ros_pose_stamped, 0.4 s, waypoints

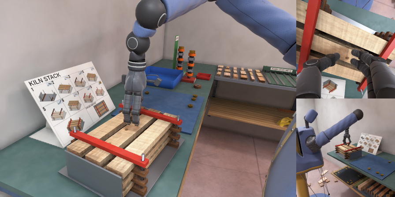R 614 130 1026, 0 3 -100, -47 88 3, 31, tips 0 -28 176, 15 26 178, -15 26 178. Base. Camera 193 617 1372, 55 -74 -39, -79 -61 5
pose: {position: {x: 0.6143, y: 0.1303, z: 1.0258}, orientation: {x: -0.241, y: 0.970, z: 0.017, w: 0.003}}
gripper: {position: 0.0311}
thumb: {thumb_x: 0.0000, thumb_y: -0.0278, thumb_z: 0.1764}
index: {index_x: 0.0152, index_y: 0.0257, index_z: 0.1783}
middle: {middle_x: -0.0152, middle_y: 0.0258, middle_z: 0.1782}
base: {forward: 0.0000, left: 0.0000, turn_left: 0.000}

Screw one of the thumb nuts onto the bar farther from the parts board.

pose: {position: {x: 0.6228, y: -0.0224, z: 1.0229}, orientation: {x: -0.421, y: 0.907, z: 0.013, w: 0.001}}
gripper: {position: 0.0340}
thumb: {thumb_x: 0.0000, thumb_y: -0.0294, thumb_z: 0.1764}
index: {index_x: 0.0152, index_y: 0.0277, index_z: 0.1783}
middle: {middle_x: -0.0152, middle_y: 0.0277, middle_z: 0.1782}
base: {forward: -0.0001, left: 0.0000, turn_left: 0.000}
